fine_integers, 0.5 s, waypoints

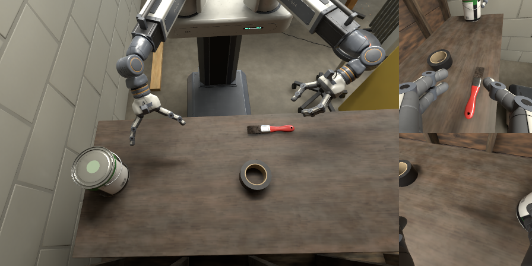R 636 -269 163, 63 24 -74, 35 -94 -2, 126, tips 0 -95 132, 12 94 134, -12 94 134. L 549 244 180, 34 -78 -53, -94 -28 -19, 54, tips 0 36 146, 12 -35 146, -12 -35 146. Camera 975 -96 885, -42 -3 -91, 2 100 -5
63649,-26917,16324,-27614,-4834,-10675,12610,0,-9499,13191,1151,9397,13366,-1151,9409,13350,54931,24404,17962,18558,-15470,12034,5415,0,3628,14555,1152,-3496,14643,-1151,-3496,14643

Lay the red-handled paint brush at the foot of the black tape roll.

60138,-45288,18466,-23651,-4749,-15216,12610,0,-9524,13174,1151,9392,13315,-1152,9382,13315,55800,20183,11262,17265,-19172,8954,5514,0,3671,14561,1152,-3567,14649,-1151,-3567,14649
